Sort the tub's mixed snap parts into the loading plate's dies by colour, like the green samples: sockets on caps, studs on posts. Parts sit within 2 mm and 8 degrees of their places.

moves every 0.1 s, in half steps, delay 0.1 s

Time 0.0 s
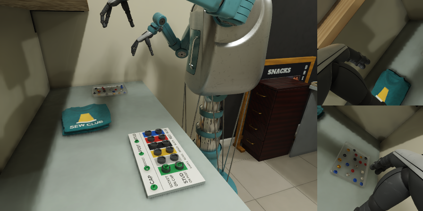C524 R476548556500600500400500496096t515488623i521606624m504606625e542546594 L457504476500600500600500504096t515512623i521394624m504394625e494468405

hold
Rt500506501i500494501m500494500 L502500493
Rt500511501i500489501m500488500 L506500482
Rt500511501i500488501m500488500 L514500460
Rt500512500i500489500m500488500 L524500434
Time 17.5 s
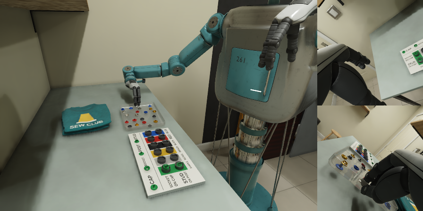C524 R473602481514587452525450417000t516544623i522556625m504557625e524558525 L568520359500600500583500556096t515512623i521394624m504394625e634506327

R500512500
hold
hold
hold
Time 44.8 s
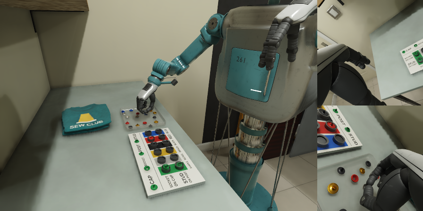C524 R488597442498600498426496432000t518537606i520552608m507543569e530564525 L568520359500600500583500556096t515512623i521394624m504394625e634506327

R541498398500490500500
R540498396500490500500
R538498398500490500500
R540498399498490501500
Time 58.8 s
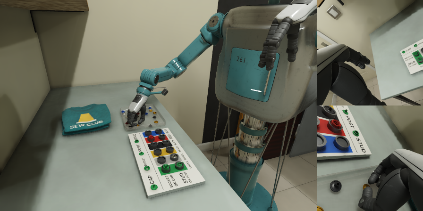C524 R477606435498600497439497421000t518535607i518557608m506543574e526562519 L568520359500600500583500556096t515512623i521394624m504394625e634506327

Ri501495500
Rt500502500i501495500
Rt500502500
Rt500499499i500499499
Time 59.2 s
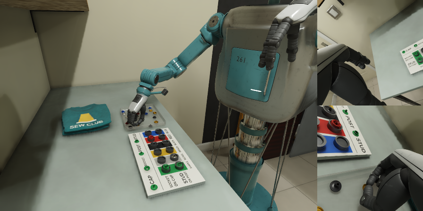C524 R477606434498600497439497421000t518537607i519553609m506544574e526562519 L568520359500600500583500556096t515512623i521394624m504394625e634506327

R500500500t500500498i500498498m500500498
R500488500m500500497
R502474496t500503499i500497499m500500497
R515462478m500500497
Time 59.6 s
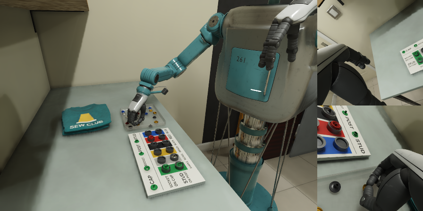C524 R477604434498600497439497421000t517536606i519552608m506544572e525561519 L568520359500600500583500556096t515512623i521394624m504394625e634506327

R531458455m500500497
R548468431
R558484415
R564494408
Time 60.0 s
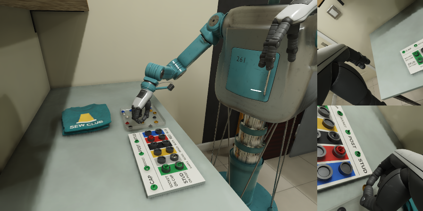C524 R486598421498600497439497421000t517537606i519552609m506544569e525563509 L568520359500600500583500556096t515512623i521394624m504394625e634506327

R563496409
R563496409
R563498409
R559498414
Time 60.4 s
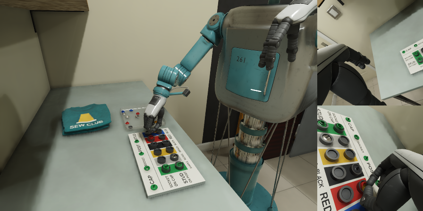C524 R500597402498600497439497421000t517537606i519552609m506544569e529566492 L568520359500600500583500556096t515512623i521394624m504394625e634506327

R553498425
R542504441
R531510455
R517516473
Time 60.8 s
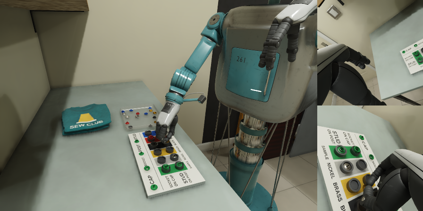C524 R509598389498600498439497421000t517537606i519552609m506544569e534566480 L568520359500600500583500556096t515512623i521394624m504394625e634506327

R507516489
R502512499
hold
hold
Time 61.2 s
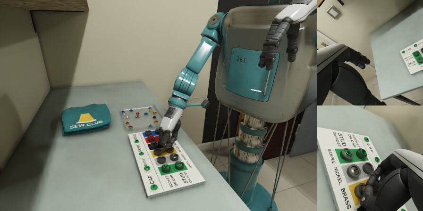C524 R510600387498600497439496421000t517537606i519552609m506544569e535567479 L568520359500600500583500556096t515512623i521394624m504394625e634506327

hold
R500504500
R502510499e497500502
R502512499
R500510500
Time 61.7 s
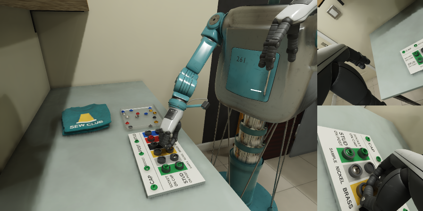C524 R510602387498600497439497421000t517537606i519552609m506544569e535567479 L568520359500600500583500556096t515512623i521394624m504394625e634506327

hold
hold
hold
Rt500501500i500498499
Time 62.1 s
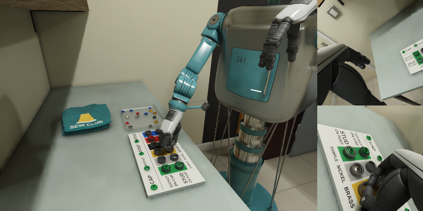C524 R510602387498600497439496421000t517537606i519552609m506544569e535567479 L568520359500600500583500556096t515512623i521394624m504394625e634506327

Rt501500500i500499500
Rt500499500i500501500
Rt500498500i500502500
Rt500497500i500503500
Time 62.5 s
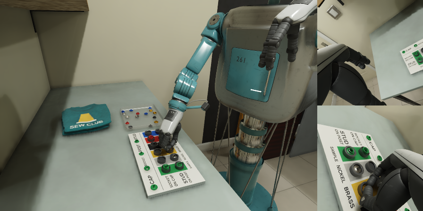C524 R510602387498600497439497421000t518536607i519553609m506544569e535567479 L568520359500600500583500556096t515512623i521394624m504394625e634506327

Rt500495500i499509500m500500502
Rt500497500i499507499
Rt500499500m500500502
Rt500501500m500500502
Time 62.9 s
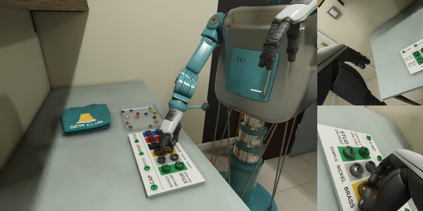C524 R510602387498600497439496421005t517532607i518561608m506544571e535567479 L568520359500600500583500556096t515512623i521394624m504394625e634506327

Rm500500502
R498494501m500500502
R495484504m500500502
R483478521500496500500
R468482546500492500500
